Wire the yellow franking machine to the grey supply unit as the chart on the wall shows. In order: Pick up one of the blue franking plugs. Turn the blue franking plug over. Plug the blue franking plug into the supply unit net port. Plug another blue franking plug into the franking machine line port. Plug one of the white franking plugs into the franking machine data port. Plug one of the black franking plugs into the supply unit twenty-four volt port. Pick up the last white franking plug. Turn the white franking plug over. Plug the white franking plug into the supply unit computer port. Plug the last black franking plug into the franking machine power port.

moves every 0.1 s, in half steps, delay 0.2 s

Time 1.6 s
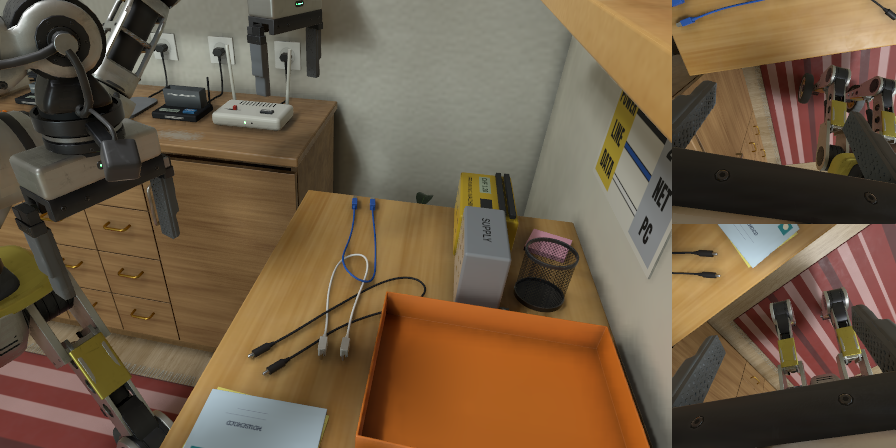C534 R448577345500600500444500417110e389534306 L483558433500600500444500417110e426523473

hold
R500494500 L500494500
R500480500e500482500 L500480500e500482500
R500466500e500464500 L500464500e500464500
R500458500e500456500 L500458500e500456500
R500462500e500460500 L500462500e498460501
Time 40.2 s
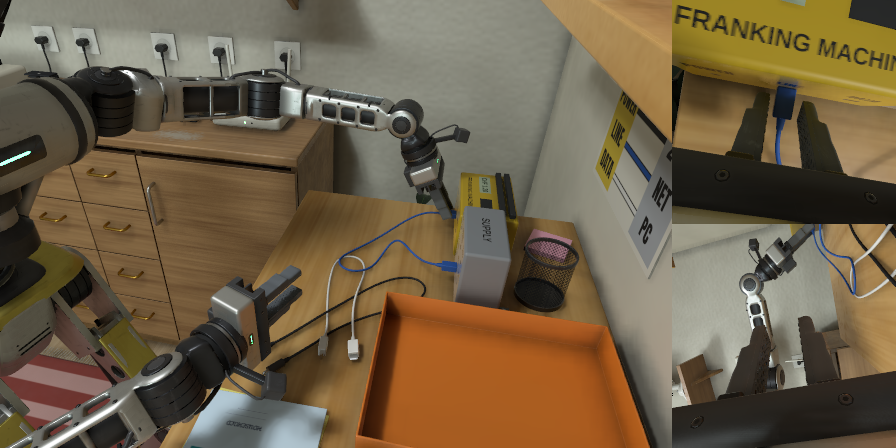C534 R489610379556498583501600501026e397621296 L560631459547587487476499403026e464579484

L490480503
L477460506
L462442510
L451434507500502500500
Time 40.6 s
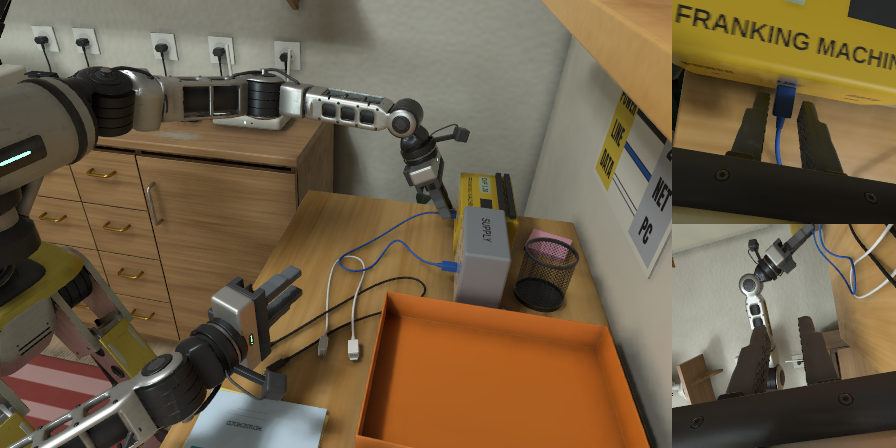C534 R489610379556499583500600501026e397621296 L559629459547587487476499403026e464578485

L441440481500512500500
L433456449500526500500
L440478417501538502500
L448498395501546502500e503498497
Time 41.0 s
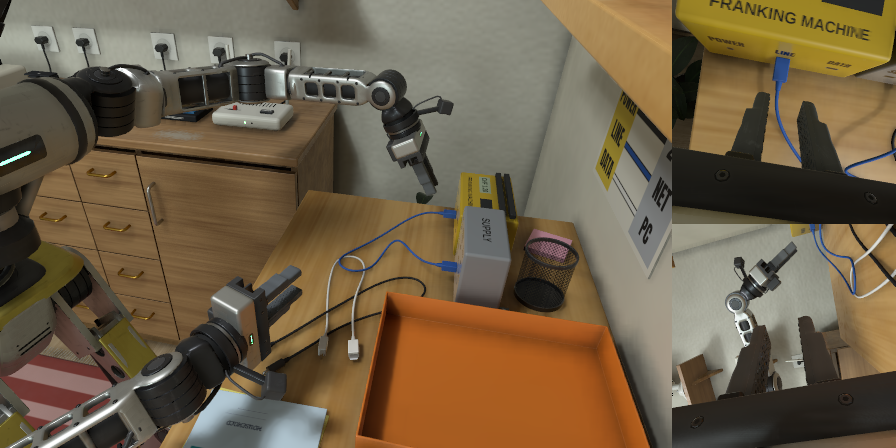C534 R489610379556498583501600502026e397621296 L548616459547587486473499404026e456573493

L453506386501550502500e517500486
L453506386501552502500
L453506386501552502500
R499500498 L453506386501550502500
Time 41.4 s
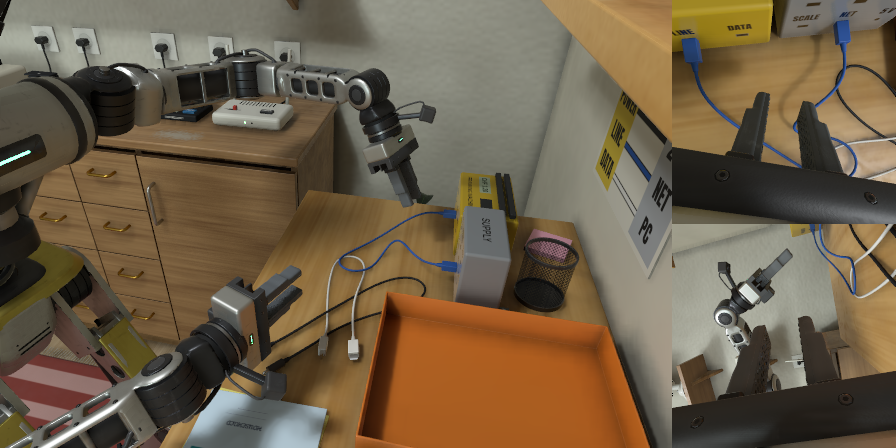C534 R489610379556498583500600502026e397621296 L536614438540588473444500417026e455572494

R493498488500504500500 L451504387501548502500
R484496474500506500500 L451504390501550502500
R478494464500508500500 L451506390501550502500
R474494459500510500500 L451506390500550500500e540508441
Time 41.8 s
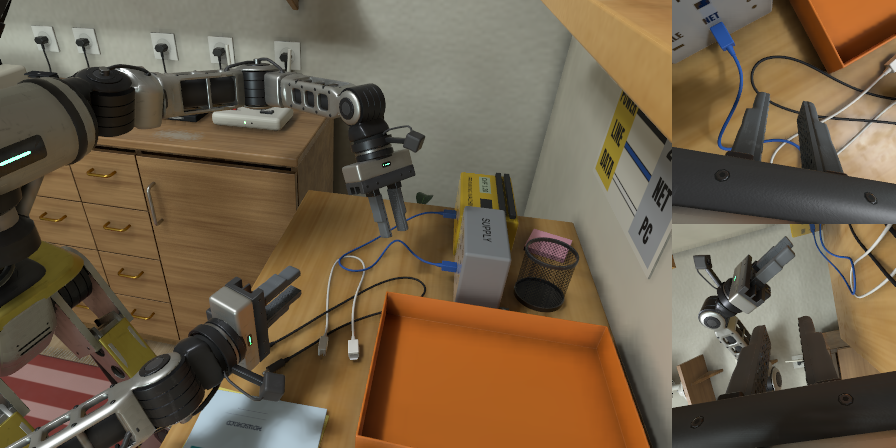C534 R488610378557498582501600502026e396621295 L526615413526588461417501445026e463575487

R478494467500510500500 L452506392500548500500
R484496477500506500500 L455508397500546500500
R493498488 L464532421501536502500
R497500497500502500500 L477552449501524502500
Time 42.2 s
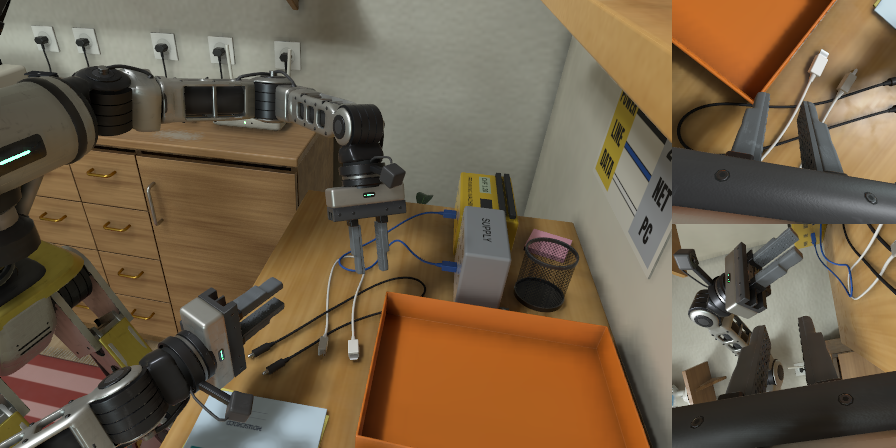C534 R483609370562499578501600501026e389619288 L515616389510589455402501480026e471578474

L490552475500512500500
L498540494
L500522500
hold
